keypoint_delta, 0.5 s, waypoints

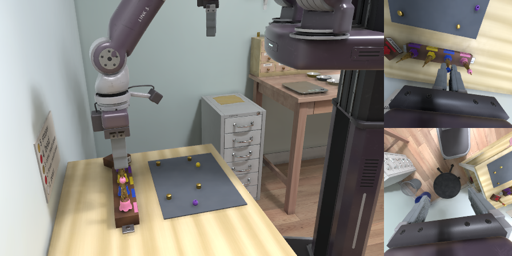R 63 100 1117, 0 100 0, -9 0 -100, 94. L -160 319 613, 1 100 0, 25 0 -97, 12. Base. Camera 431, -1 37 93, 100 2 0

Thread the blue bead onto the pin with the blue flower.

R500500500499500500499500500 L500507500499501505501501496 B500500500
